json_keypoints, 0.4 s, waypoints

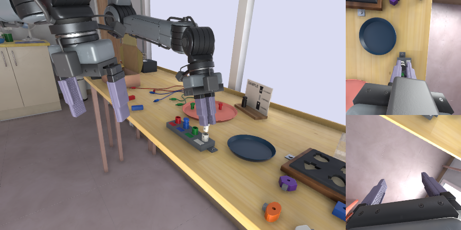R 386 39 164, 2 12 -99, 82 56 8, 94. L 398 310 79, 34 -5 -94, -14 -99 0, 14. Base. Camera 752 -43 312, -75 52 -41, 56 83 1
{"right": {"points": [383.4, 24.7, 283.0, 339.0, 6.9, 159.1, 432.7, 71.2, 168.7]}, "left": {"points": [358.1, 316.0, 191.4, 396.0, 293.4, 78.5, 400.7, 327.4, 78.5]}, "base": [0.0, 0.0, 0.000]}

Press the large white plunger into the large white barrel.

{"right": {"points": [383.2, 24.8, 282.9, 338.8, 6.9, 158.9, 432.4, 71.3, 168.6]}, "left": {"points": [358.2, 315.5, 179.0, 397.1, 300.0, 66.1, 399.8, 320.0, 66.1]}, "base": [-0.1, 0.1, 0.000]}
